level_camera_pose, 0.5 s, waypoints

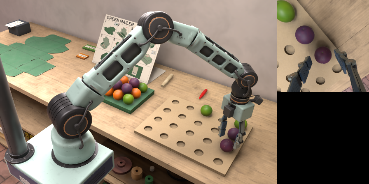R 356 766 813, 0 100 0, 49 0 -87, 67. Base. Camera 842, 0 56 83, 100 0 0
R589692453500600500549500413067 B500500500

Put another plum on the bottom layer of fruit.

R589698453500600500549500413060
